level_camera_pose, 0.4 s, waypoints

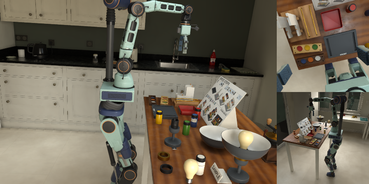R 318 203 1704, 0 100 0, 4 0 -100, 138. Base. Camera 624, 2 29 96, 100 -6 0
R580551676500600500504500400138 B500500500

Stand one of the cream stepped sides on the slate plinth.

R583558681500600500504500400096
